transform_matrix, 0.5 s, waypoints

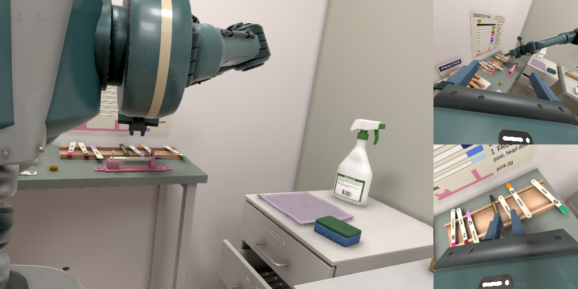R 619 -277 90, 74 -9 -67, -12 -99 0, 21. L 416 115 272, 53 -83 -18, -84 -54 4, 110. Camera -452 -138 318, 91 -34 -22, -32 -94 13
right matrix: 0.663 -0.116 0.740 0.619 -0.078 -0.993 -0.086 -0.277 0.745 -0.001 -0.668 0.090; gripper: 0.021
left matrix: 0.132 -0.840 0.527 0.416 -0.135 -0.542 -0.830 0.115 0.982 0.038 -0.184 0.272; gripper: 0.110

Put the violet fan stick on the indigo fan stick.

right matrix: 0.649 0.200 0.734 0.643 0.133 -0.980 0.150 -0.288 0.749 0.000 -0.662 0.055
left matrix: 0.132 -0.840 0.527 0.416 -0.134 -0.542 -0.830 0.115 0.982 0.039 -0.184 0.272
